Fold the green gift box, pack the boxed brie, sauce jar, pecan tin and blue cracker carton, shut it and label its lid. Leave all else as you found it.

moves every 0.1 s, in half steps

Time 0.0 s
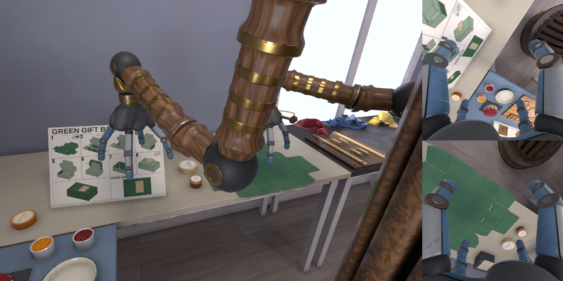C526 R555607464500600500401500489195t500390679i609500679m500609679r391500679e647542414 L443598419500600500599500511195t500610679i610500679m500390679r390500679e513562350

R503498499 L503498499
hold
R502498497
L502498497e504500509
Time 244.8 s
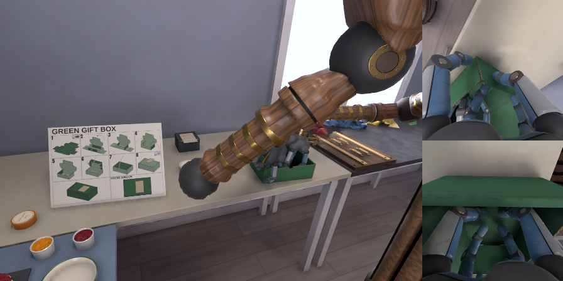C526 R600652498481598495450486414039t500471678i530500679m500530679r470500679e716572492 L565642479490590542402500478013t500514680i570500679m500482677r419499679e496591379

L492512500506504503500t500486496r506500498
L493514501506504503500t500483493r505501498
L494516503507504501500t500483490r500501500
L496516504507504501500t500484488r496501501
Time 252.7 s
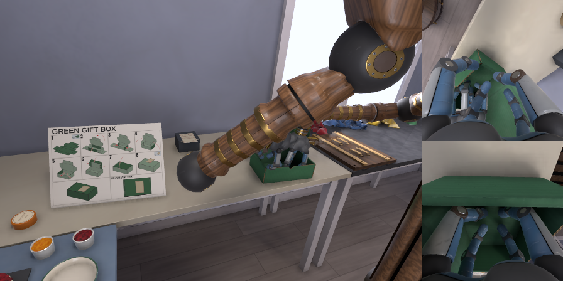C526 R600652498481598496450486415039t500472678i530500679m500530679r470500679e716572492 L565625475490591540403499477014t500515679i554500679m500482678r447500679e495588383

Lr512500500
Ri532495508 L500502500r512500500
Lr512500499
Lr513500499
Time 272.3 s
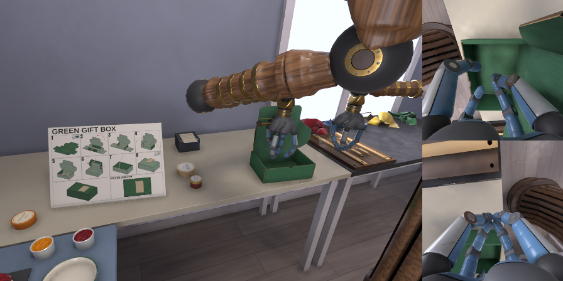C526 R661623501500600500448500415006t500487679i513500679m500513679r487500679e762543478 L582628491500600500415500553030t500509680i547500679m500459679r488498681e496550433

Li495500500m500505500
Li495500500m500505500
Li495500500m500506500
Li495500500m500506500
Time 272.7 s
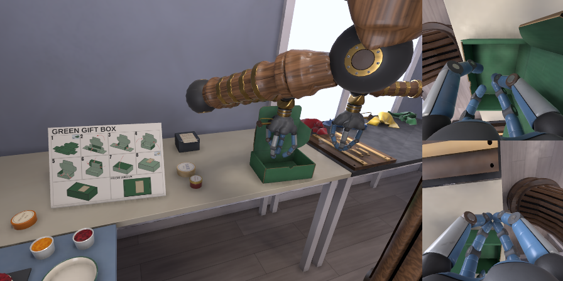C526 R661623501500600500448500415006t500487679i513500679m500513679r487500679e762543478 L582628491500600500415500553024t500509680i541500679m500465679r488498681e496550433

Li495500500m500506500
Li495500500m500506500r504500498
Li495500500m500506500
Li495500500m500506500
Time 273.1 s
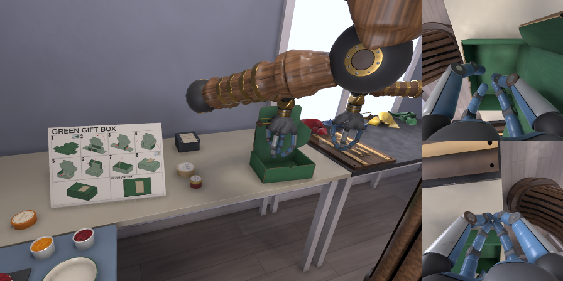C526 R661623501500600500448500415006t500487679i513500679m500513679r487500679e762543478 L582628491500600500415500553017t500509679i536500679m500472679r488498681e496550433

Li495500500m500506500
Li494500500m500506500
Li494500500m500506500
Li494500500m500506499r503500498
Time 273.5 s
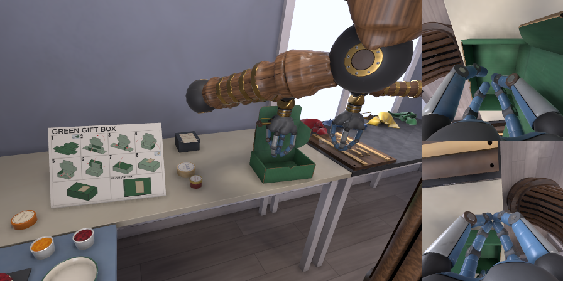C526 R661623501500600500448500415006t500487679i513500679m500513679r487500679e762543478 L582628491500600500415500553010t500509679i529500679m500479680r488498681e496550433

Li494500500m500507499
Lt500501499i492500500m500507499r501500498
L496498487t500513500i493500500m500499500r491500498e496494499
L496498470t500518500i500500499m500492500r486500498
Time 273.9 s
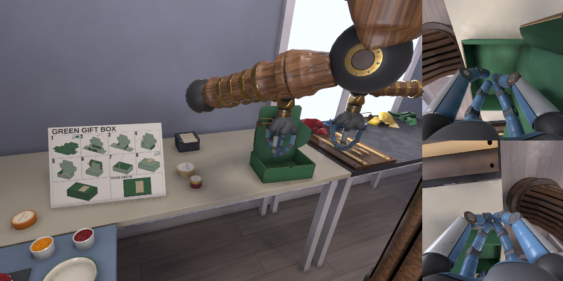C526 R661623501500600500448500415006t500487679i513500679m500513679r487500679e762543478 L582628490500600499415500553007t500511679i522500680m500485679r487498680e495550433

R497498497 L493496456t500520500i508500499m500485500r482500499
L486496446t500518499i515500499m500482500r481501500
L475496443t500517499i518500500m500481500r481501500
L468496448t500517500i519500501m500481500r481501500
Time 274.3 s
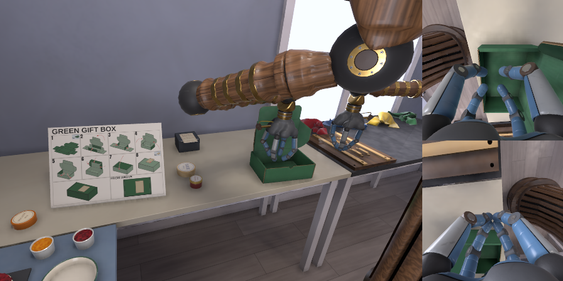C526 R661623501500600500448500415006t500487679i513500679m500513679r487500679e762543478 L579627480500600500415500553050t500536678i533500678m500467678r466498679e490550426

L462496453t500517501i519500501m500481501r481501501
L455496457t500517500i519500500m500481500r482501500
L449496460t500517500i519500500m500481500r482501500
L442496464t500517500i519500500m500481500r482501500
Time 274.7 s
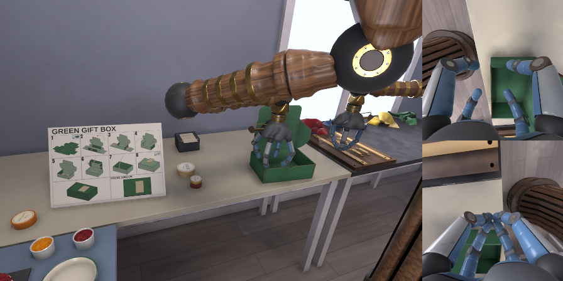C526 R661623501500600500448500415006t500487679i513500679m500513679r487500679e762543478 L569626470500600500415500553094t500558679i556500679m500444679r443499679e481549414

L436496470t500517500i519500500m500481500r482501500e462478445
L436494476
L435494483
L434496487
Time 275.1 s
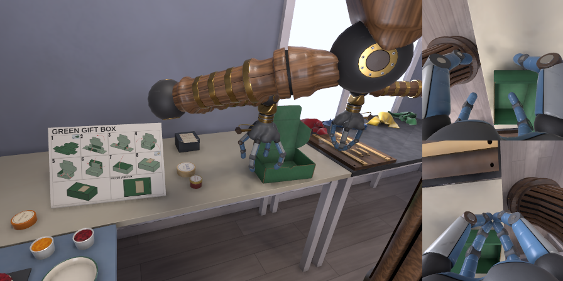C526 R661623501500600500448500415006t500487679i513500679m500513679r487500679e762543478 L555625465500600500415500553128t500574679i574500679m500426679r427500679e473545401

L435496494
L439498498
L442498504
L442496510
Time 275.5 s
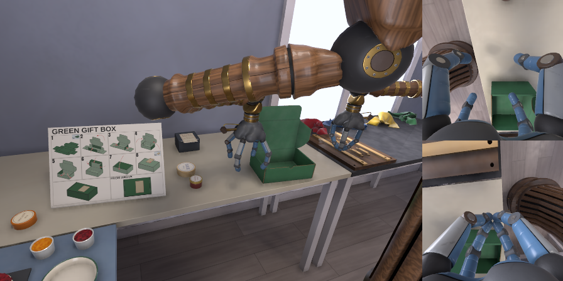C526 R661623501500600500448500415006t500487679i513500679m500513679r487500679e762543478 L541625465500600500415500553129t500575679i574500679m500426679r426500679e469541391

L443496517
L443498522
L445498532
L445498544
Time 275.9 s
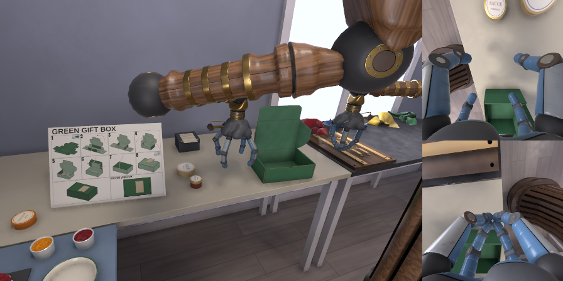C526 R661623501500600500448500415006t500487679i513500679m500513679r487500679e762543478 L528625471500600499415500553130t500575679i574500679m500426679r426500679e467538388

L446500548e500488517
L446502545e501488518
L442508535
L436512524
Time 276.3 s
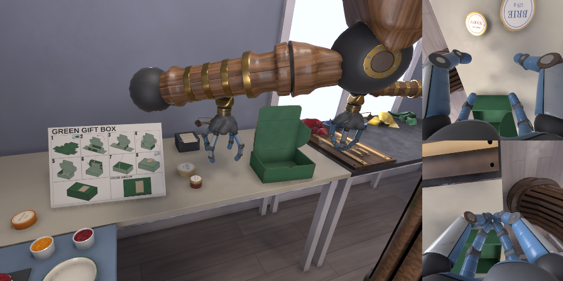C526 R661623501500600500448500415006t500487679i513500679m500513679r487500679e762543478 L515626481500600499415501553130t500575679i574500679m500426679r426500679e467536391

L432514517
L429514517503502500500
L429516517
L429516517
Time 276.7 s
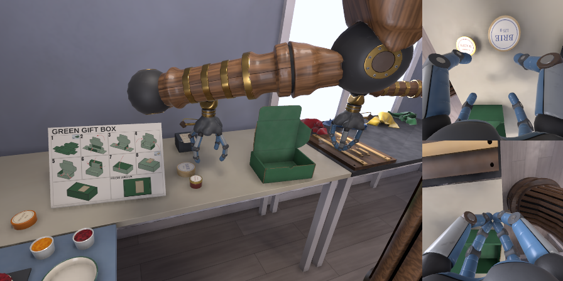C526 R661623501500600500448500415006t500487679i513500679m500513679r487500679e762543478 L499630485501600499416501554130t500575679i574500679m500426679r426500679e467537388

L432514517e501496507
L433512515
L445510513
R501500499 L460508508501502501500
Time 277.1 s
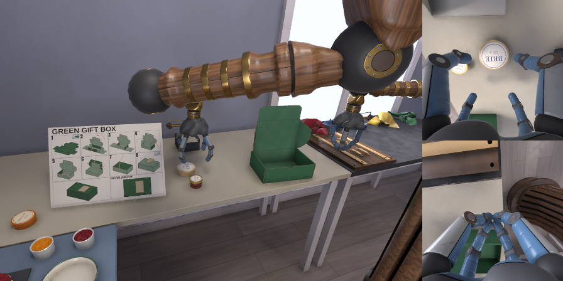C526 R661623501500600500448500415006t500487679i513500679m500513679r487500679e762543478 L485633489501600500416501554130t500575679i574500679m500426679r426500679e467537389

L476504504
L490500501
hold
hold
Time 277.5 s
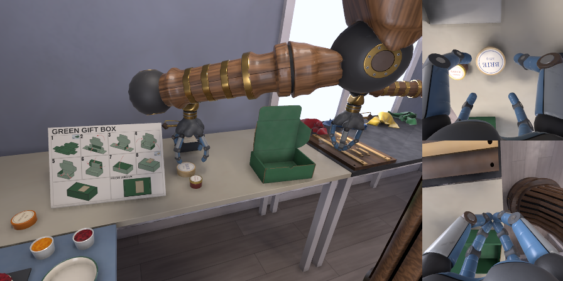C526 R661623501500600500448500415006t500487679i513500679m500513679r487500679e762543478 L481634490501600500416501555130t500575679i574500679m500426679r426500679e467537389

hold
hold
hold
L504498499
hold
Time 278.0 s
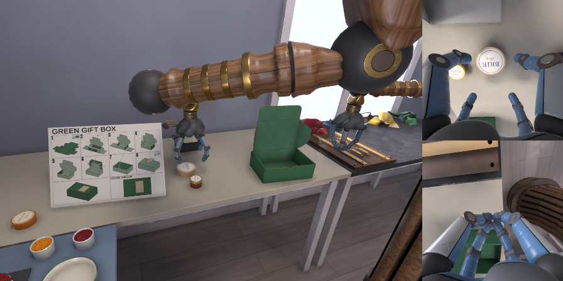C526 R661623501500600500448500415006t500487679i513500679m500513679r487500679e762543478 L482634490500600500416500555130t500575679i574500679m500426679r426500679e467537389

hold
L500500497t500499500i499500500m500501500r501500500
L493514496t500494500i495500500m500505500r505500500
L487530493
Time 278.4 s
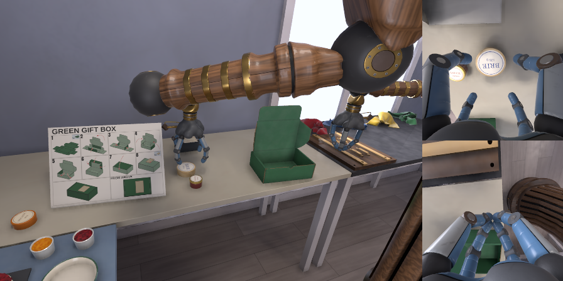C526 R661623501500600500448500415006t500487679i513500679m500513679r487500679e762543478 L481636489500600500416500555124t500571679i572500679m500428679r428500679e467538389

L483544491t500495500i495500500m500505500r505500500
L482552490t500495500i495500500m500505500r505500500
L486550491t500495500i495500500m500505500r505500500e508524509
L492542494500498503500t500495500i495500500m500505500r505500500e508520509
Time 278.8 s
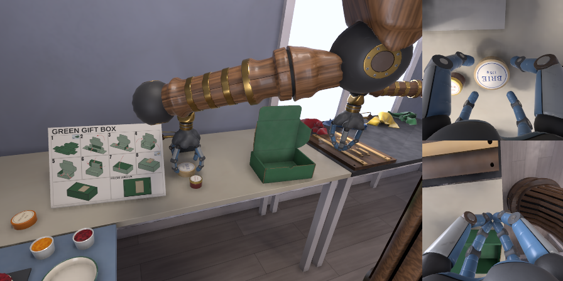C526 R661623501500600500448500415006t500487679i513500679m500513679r487500679e762543478 L477647488500600500416501555112t500565679i567500679m500434679r434500679e469543389

L496534496t500495500i495500500m500505500r505500500e508518509
L499526496t500495500i495500500m500505500r505500500e507514507
Lt500495500i495500500m500505500r505500500
L501500499t500495500i495500500m500505500r505500500
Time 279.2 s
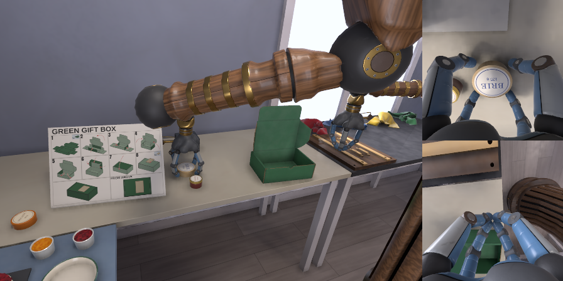C526 R661623501500600500448500415006t500487679i513500679m500513679r487500679e762543478 L476652488500600499416500554101t500559679i561500679m500439679r439500679e470546389

Lt500495500i495500500m500505500r505500500
Lt500495500i495500500m500505500r505500500
Lt500495500i495500500m500505500r505500500
Lt500495500i495500500m500505500r505500500
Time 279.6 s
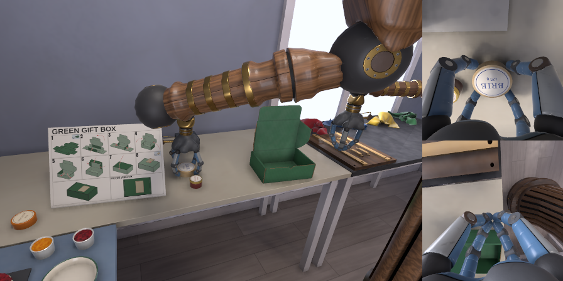C526 R661623501500600500448500415006t500487679i513500679m500513679r487500679e762543478 L476652488499600500416500554089t500553679i555500679m500445679r445500679e470546389

Lt500495500i495500500m500505500r505500500
Lt500501500i495500500m500505500r505500500
Lt500499500i499500500m500502500r501500500
Lt500493498i491500497m500509497r509500497
Lt500487496i483499495m500517495r517500495
Lt500484495i478499493m500522493r522500493
hold
L501488499
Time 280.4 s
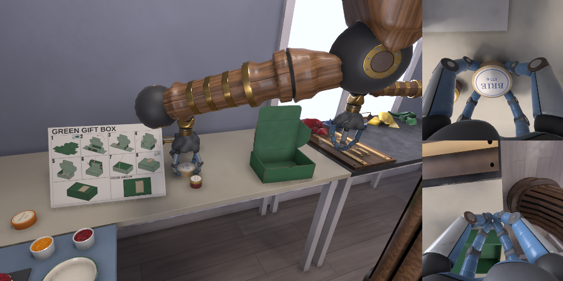C526 R661623501500600500448500415006t500487679i513500679m500513679r487500679e762543478 L476652488499600500416500554083t500550678i552500679m500447679r449500679e470546389

L504474499i479500493
L513448501
L527430501
L552438493e492470500
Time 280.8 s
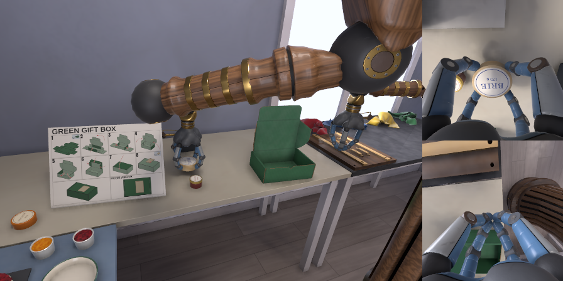C526 R661623501500600500448500415006t500487679i513500679m500513679r487500679e762543478 L479642488499600500416499554083t500550678i552500678m500447679r449500679e468542388

L574456483e494480500
L588464478e497490500
L595464476e500492508
L596462478499498499500e500492508
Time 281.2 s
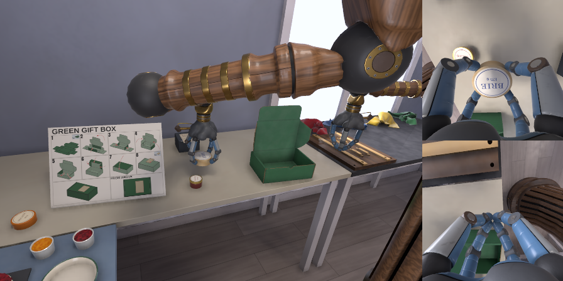C526 R661623501500600500448500415006t500487679i513500679m500513679r487500679e762543478 L498633484499600500416499554083t500550678i552500678m500447679r449500679e466538387

L598462476e503496514
L598462473e503496517
L596466469e503498517
L588480452e503508506
